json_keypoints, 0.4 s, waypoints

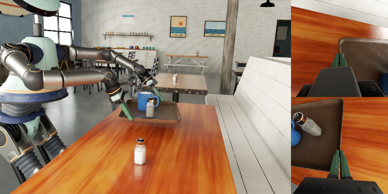R 595 -160 94, 44 27 -86, 14 -96 -23, 4. L 689 267 97, 66 -8 -74, 15 -96 23, 3. Camera 882 -1326 439, -18 96 -20, 98 19 3
{"right": {"points": [542.9, -192.3, 196.9, 593.7, -148.5, 96.7, 596.9, -171.2, 91.2]}, "left": {"points": [609.3, 276.1, 186.2, 690.6, 255.5, 99.6, 687.2, 278.0, 94.1]}}

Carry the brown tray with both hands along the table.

{"right": {"points": [521.8, -30.3, 196.3, 573.1, 12.4, 96.1, 576.0, -6.8, 91.4]}, "left": {"points": [590.1, 435.4, 187.8, 671.7, 416.5, 101.3, 668.7, 435.7, 96.6]}}
